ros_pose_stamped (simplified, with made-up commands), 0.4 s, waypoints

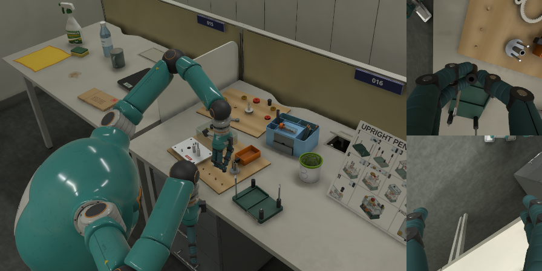R 343 -265 225, 0 0 -100, 0 100 0, 126, tips 0 -75 146, 12 74 147, -12 74 147. L 468 160 123, 1 -1 -100, 67 74 -1, 5, tips 0 11 146, 12 -10 147, -12 -12 147. Base. Camera 389 -1113 1196, 1 81 -59, 100 -6 -7
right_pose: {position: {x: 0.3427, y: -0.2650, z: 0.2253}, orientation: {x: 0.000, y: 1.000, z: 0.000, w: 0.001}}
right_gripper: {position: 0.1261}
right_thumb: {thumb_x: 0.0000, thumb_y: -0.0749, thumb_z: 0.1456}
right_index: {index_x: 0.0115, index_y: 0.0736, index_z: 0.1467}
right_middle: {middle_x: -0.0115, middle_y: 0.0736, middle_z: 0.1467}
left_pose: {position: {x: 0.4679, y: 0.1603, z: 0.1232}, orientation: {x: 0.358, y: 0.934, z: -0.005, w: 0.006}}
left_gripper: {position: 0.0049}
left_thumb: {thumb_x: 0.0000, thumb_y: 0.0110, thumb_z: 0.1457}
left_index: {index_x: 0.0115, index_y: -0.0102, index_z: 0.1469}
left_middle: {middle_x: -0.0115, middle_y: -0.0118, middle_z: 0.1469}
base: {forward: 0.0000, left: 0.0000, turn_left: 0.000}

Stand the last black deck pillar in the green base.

right_pose: {position: {x: 0.3428, y: -0.2652, z: 0.2251}, orientation: {x: 0.000, y: 1.000, z: 0.000, w: 0.001}}
left_pose: {position: {x: 0.4988, y: 0.1064, z: 0.1754}, orientation: {x: 0.358, y: 0.934, z: -0.016, w: 0.004}}
left_gripper: {position: 0.0000}
left_thumb: {thumb_x: 0.0000, thumb_y: 0.0041, thumb_z: 0.1428}
left_index: {index_x: 0.0115, index_y: -0.0059, index_z: 0.1451}
left_middle: {middle_x: -0.0115, middle_y: -0.0071, middle_z: 0.1451}
base: {forward: 0.0001, left: -0.0001, turn_left: 0.000}
